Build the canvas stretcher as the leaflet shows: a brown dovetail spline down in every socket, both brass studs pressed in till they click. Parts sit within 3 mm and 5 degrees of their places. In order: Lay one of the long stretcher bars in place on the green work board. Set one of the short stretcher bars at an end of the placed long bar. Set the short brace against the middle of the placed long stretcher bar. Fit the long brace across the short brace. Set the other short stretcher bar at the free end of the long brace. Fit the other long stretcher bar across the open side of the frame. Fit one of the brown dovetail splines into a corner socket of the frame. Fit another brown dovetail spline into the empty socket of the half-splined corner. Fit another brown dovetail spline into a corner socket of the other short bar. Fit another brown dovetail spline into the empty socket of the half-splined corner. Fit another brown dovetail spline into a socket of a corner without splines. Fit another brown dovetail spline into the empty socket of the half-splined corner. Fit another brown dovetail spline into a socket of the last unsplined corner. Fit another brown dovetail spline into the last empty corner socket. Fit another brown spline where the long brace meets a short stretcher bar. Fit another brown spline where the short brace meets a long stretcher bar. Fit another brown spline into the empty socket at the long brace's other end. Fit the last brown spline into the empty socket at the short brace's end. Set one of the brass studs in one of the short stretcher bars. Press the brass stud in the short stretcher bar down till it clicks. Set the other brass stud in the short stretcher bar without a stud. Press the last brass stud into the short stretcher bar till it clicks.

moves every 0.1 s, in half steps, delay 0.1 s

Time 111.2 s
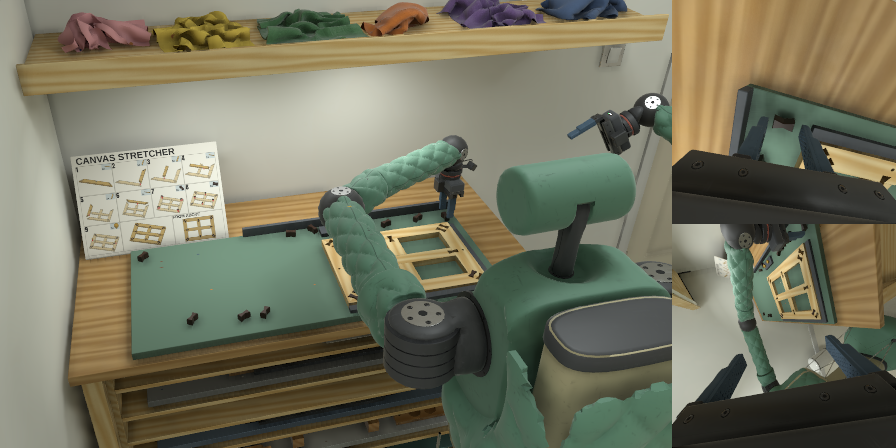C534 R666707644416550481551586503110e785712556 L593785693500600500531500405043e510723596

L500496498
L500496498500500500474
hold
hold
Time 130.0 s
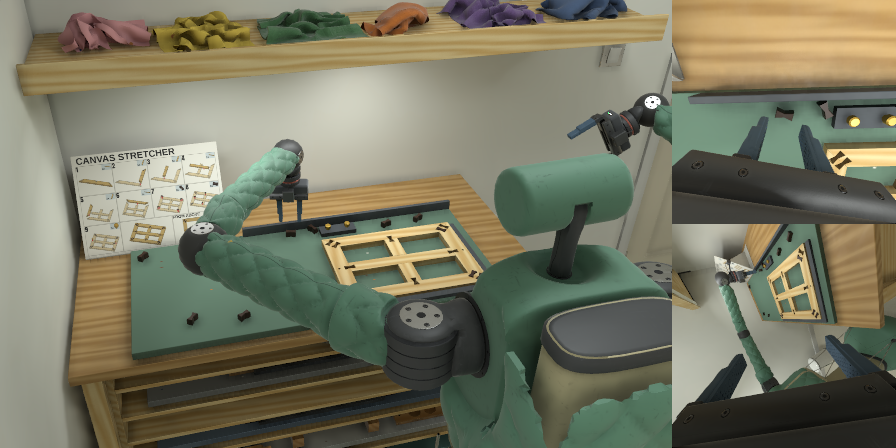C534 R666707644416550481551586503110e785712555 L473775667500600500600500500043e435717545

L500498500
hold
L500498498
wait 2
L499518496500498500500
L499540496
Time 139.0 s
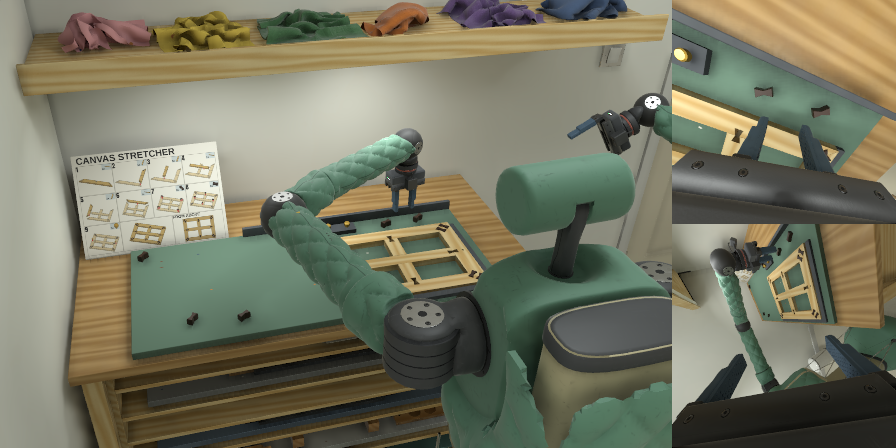C534 R666707644416550481551586503110e785712556 L556772680500600500589500546043e475718582

L452508505500472500500e495510497
L454514504500482500500e495510497
L472512502500492500500e502514500
L490500500e512510508
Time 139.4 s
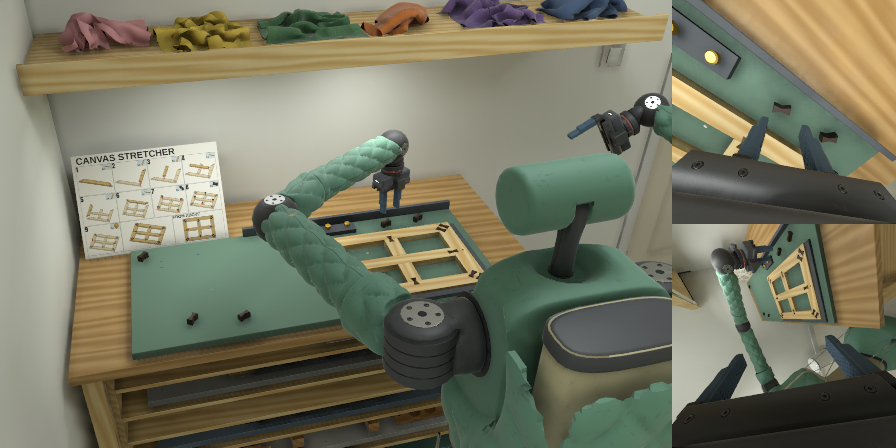C534 R666707644416550481551586503110e785712556 L547775681500600500577500563043e471719579

Le514504509
hold
L499500496
L497520497
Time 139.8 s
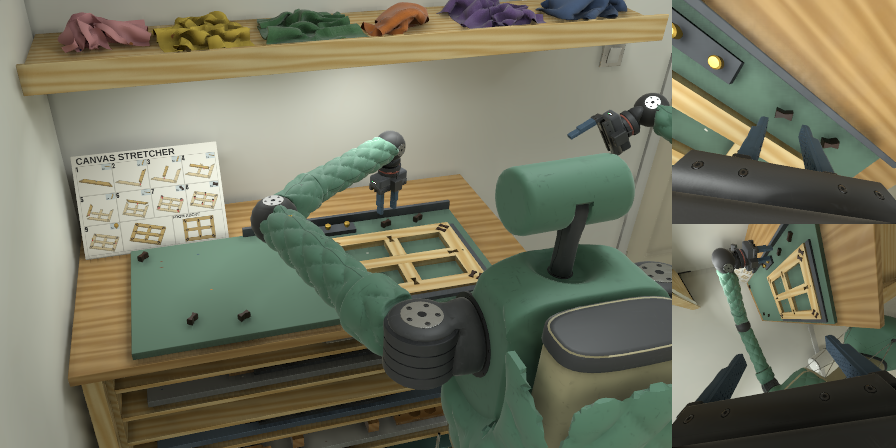C534 R666707644416550481551586503110e785712555 L546775682500600500577500564043e471719579

L498540498
L498548498
L500540498
L499524496
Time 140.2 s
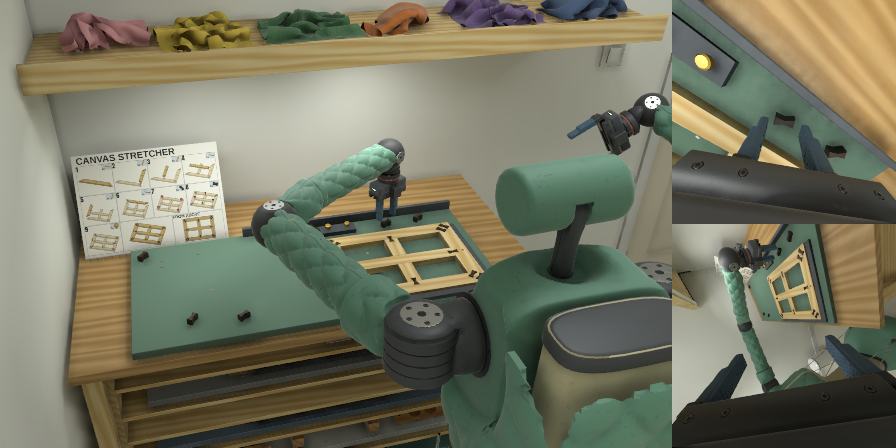C534 R666707644416550481551586503110e785712556 L545784682500600500577500564043e471724578

hold
hold
L500496498500500500474
hold
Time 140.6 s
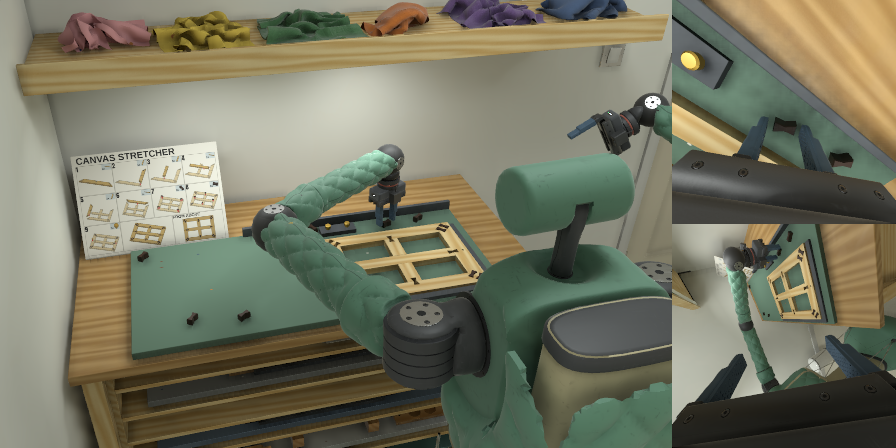C534 R666707644416550481551586503110e785712556 L545786682500600500577500564043e471725578

hold
hold
hold
hold
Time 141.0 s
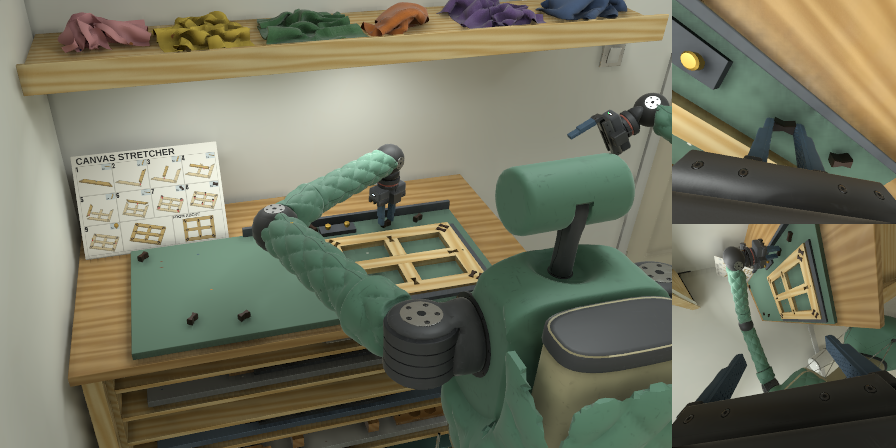C534 R666707644416550481551586503110e785712556 L545786682500600500577500564028e471725579

L499492496
L499466496
L494440493500498500500e505476505
L469434472500490500500e476470485
L439444446500482500500e446480463
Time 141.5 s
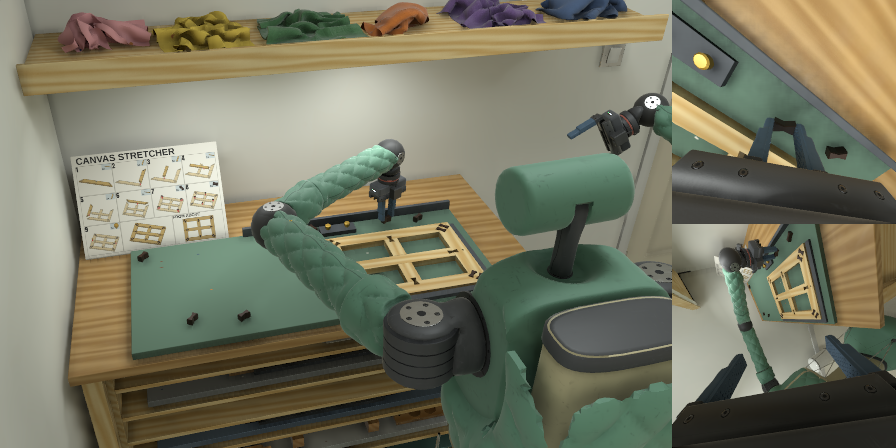C534 R666707644416550481551586503110e785712556 L545778681500600500576500565028e468720577

L417464431500476498500e428492447
L413484423500476498500e427502439
L410496422500476500500e428504434
L415496423498476500500
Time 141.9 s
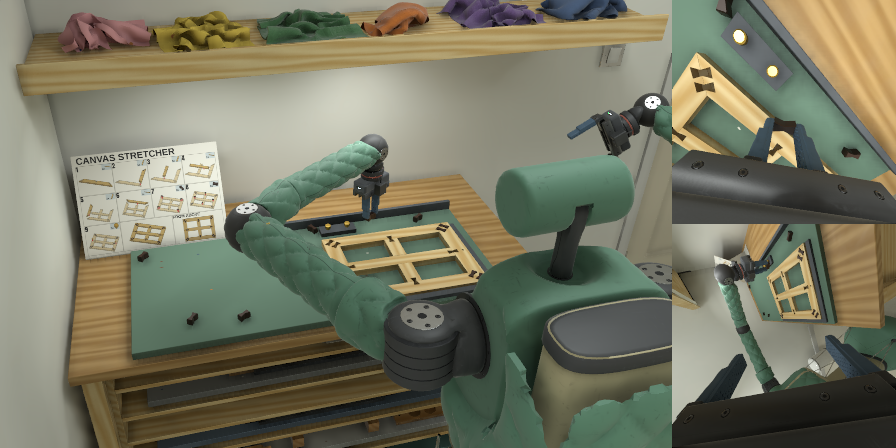C534 R666707644416550481551586503110e785712556 L528772666500600501564499577028e450718562

L417502425498476500500
L420504428500478500500
L436514443500486500500
L457518463e479506472
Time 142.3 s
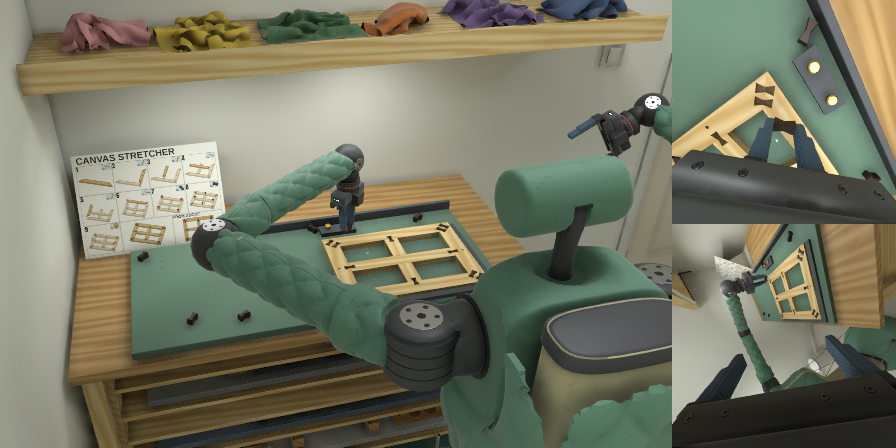C534 R666707644416550481551586503110e785712556 L513773653500600501552500585028e439719549

L481512482e497506495
L494502493e503504503
hold
hold
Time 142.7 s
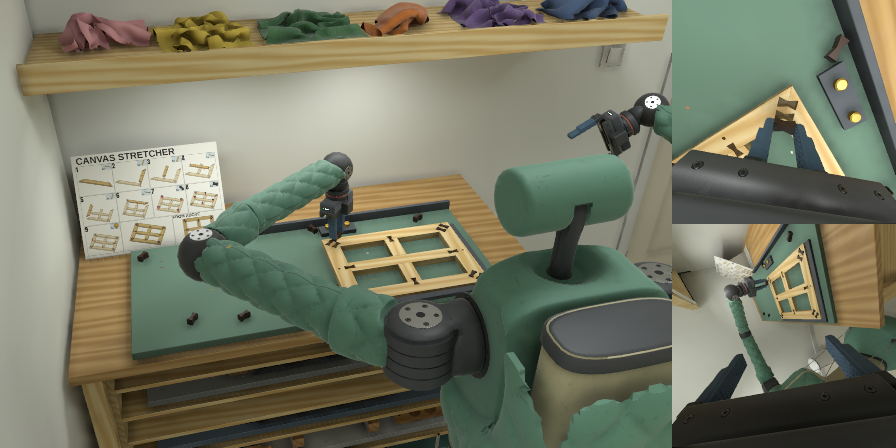C534 R666707644416550481551586503110e785712556 L507776648500600500550500586028e435720544

L498506498500498500500
L498516498
L498520498
L498518498
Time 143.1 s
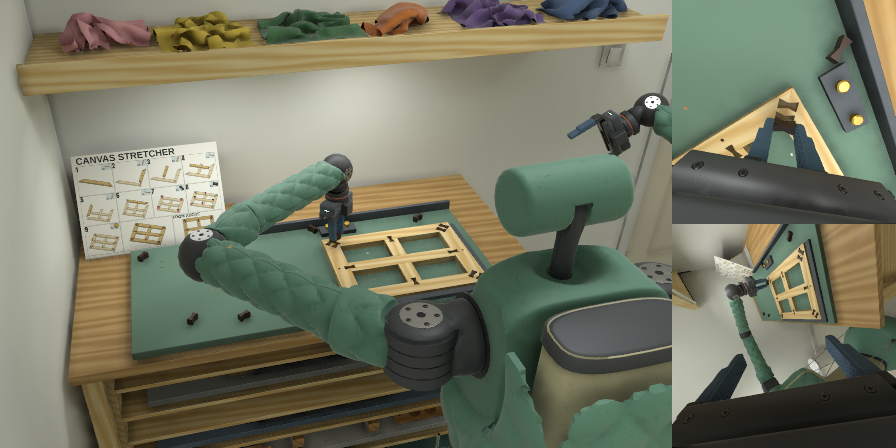C534 R666707644416550481551586503110e785712556 L507778648500600500549500587028e435721544

L500516498
L500514498
L500508498
hold
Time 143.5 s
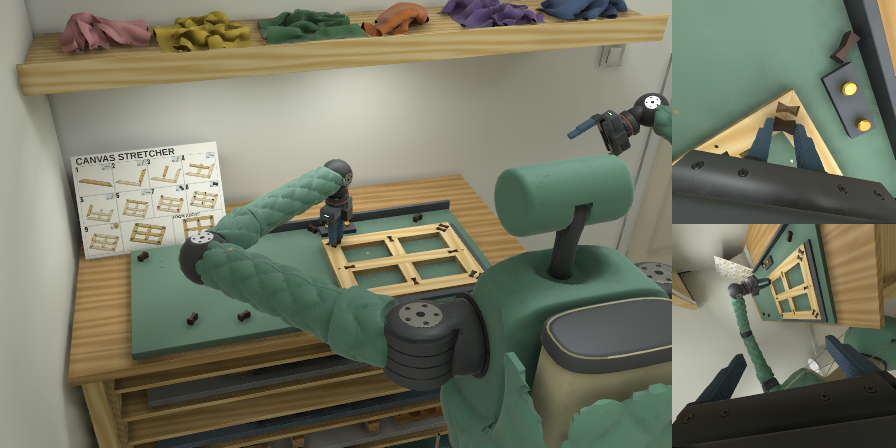C534 R666707644416550481551586503110e785712556 L507782649500600500549500587028e435723544

hold
L500502498
L500508498
L500508498
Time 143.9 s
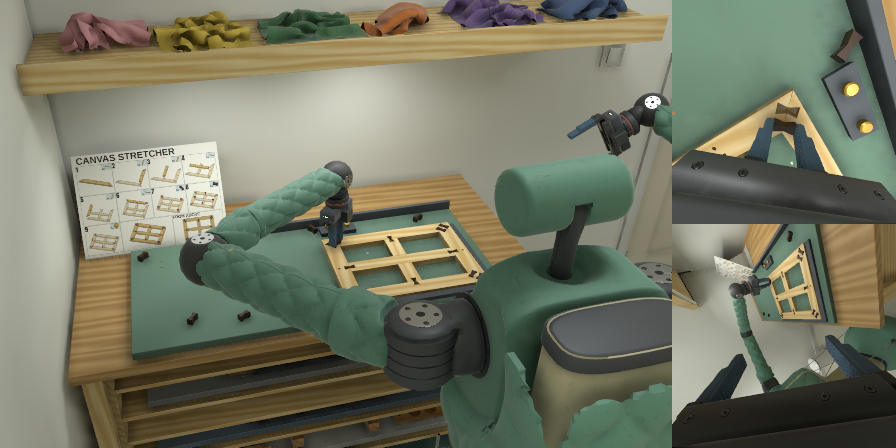C534 R666707644416550481551586503110e785712556 L507783649500600500549500587028e435723544

L498502498500500498510
L497498497500500498508
L499498496
hold
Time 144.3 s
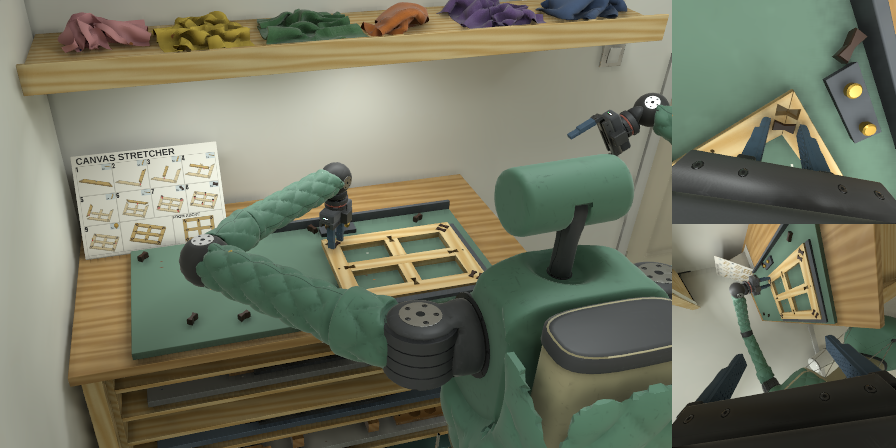C534 R666707644416550481551586503110e785712556 L507784649500600499549500587036e435724544

L500494498
L496468499
L487442497500500500507e501478504
L451440493e489474486
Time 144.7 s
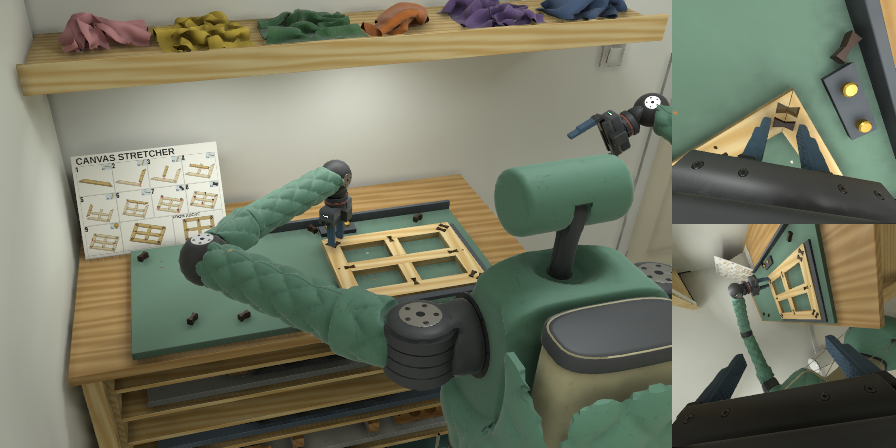C534 R666707644416550481551586503110e785712556 L506778649500600499549500587036e435721544

L413454489500498500500e476478467
L388476487
L386490487500498500500
L384496487500496500500
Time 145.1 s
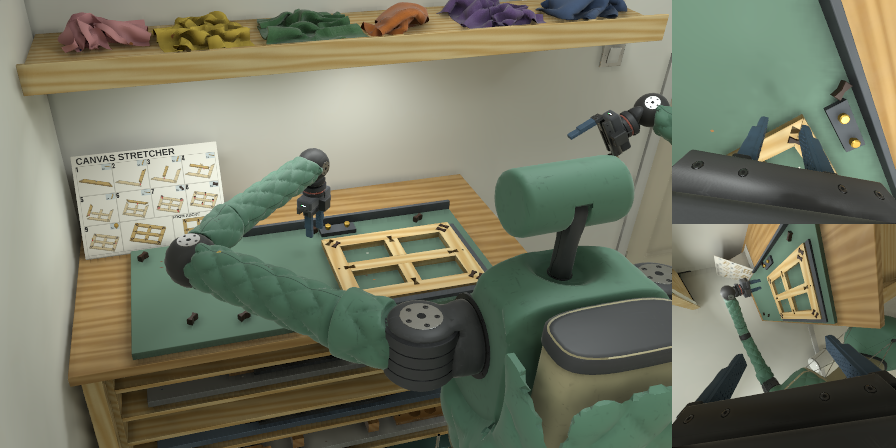C534 R666707644416550481551586503110e785712556 L486772647501600500549500587043e428718533

L384498487e479498462
L380496486500496502500e482498465
L386496487e485498469
L384500485500498500500e488502474
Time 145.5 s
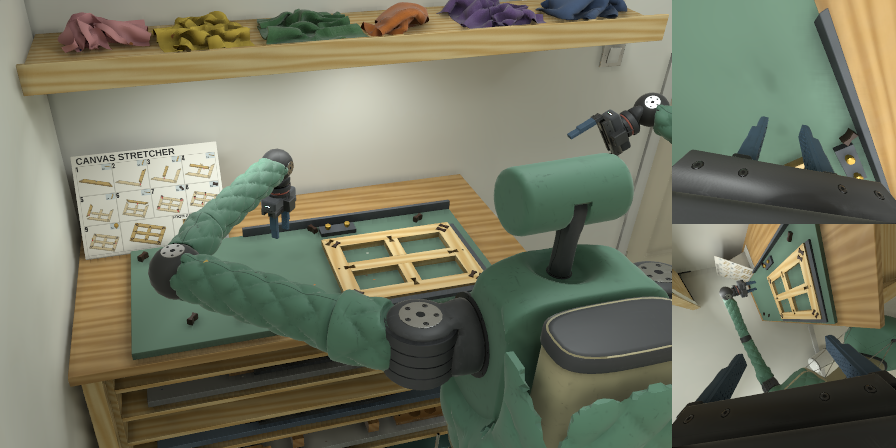C534 R666707644416550481551586503110e785712555 L464772645500600499546500589043e424718526

Re495506513 L380498488500496500500e488500474
L384498487e491500479
L382500486500496502500e493502485
Re495502513 L384494487
